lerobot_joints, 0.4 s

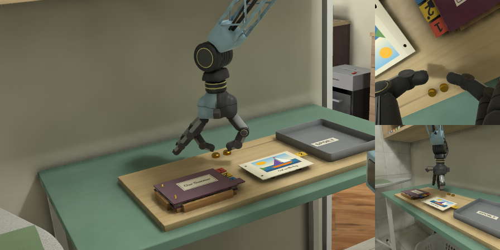R joints -38 40 6 96 -6 44 -30, 584 476 70, 0 0 -100, 22 97 0, 32, tips 0 -29 158, 30 125 157, 0 27 160, -30 125 157. Torso joints 476. Camera -702 654 574, 95 -6 -31, -10 -99 -9
{"j1.pos": -38.5, "j2.pos": 40.5, "j3.pos": 5.5, "j4.pos": 95.6, "j5.pos": -5.6, "j6.pos": 44.2, "j7.pos": -30.4, "grip.pos": 21, "thumb_x.pos": 0.0, "thumb_y.pos": -28.6, "thumb_z.pos": 157.8, "index_x.pos": 30.3, "index_y.pos": 125.0, "index_z.pos": 156.7, "middle_x.pos": 0.0, "middle_y.pos": 26.9, "middle_z.pos": 160.4, "ring_x.pos": -30.3, "ring_y.pos": 124.8, "ring_z.pos": 156.8, "t1.pos": 475.9}

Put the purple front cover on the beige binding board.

{"j1.pos": -34.0, "j2.pos": 38.1, "j3.pos": 14.7, "j4.pos": 101.8, "j5.pos": -13.9, "j6.pos": 42.2, "j7.pos": -56.3, "grip.pos": 21, "thumb_x.pos": 0.0, "thumb_y.pos": -28.8, "thumb_z.pos": 157.7, "index_x.pos": 30.3, "index_y.pos": 125.0, "index_z.pos": 156.1, "middle_x.pos": 0.0, "middle_y.pos": 27.0, "middle_z.pos": 160.3, "ring_x.pos": -30.3, "ring_y.pos": 124.8, "ring_z.pos": 156.7, "t1.pos": 475.8}
